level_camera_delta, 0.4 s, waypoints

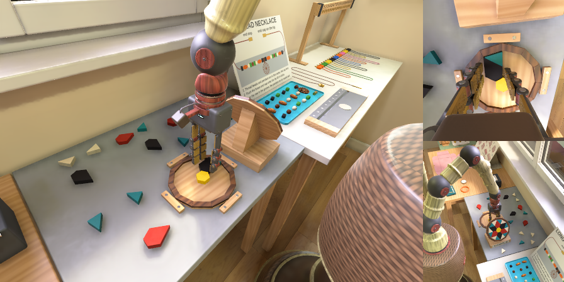R 7 404 403, -1 100 0, 73 0 -69, 41. Camera 1202, 3 64 77, 100 -5 0

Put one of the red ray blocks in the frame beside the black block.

R459475516504490499508
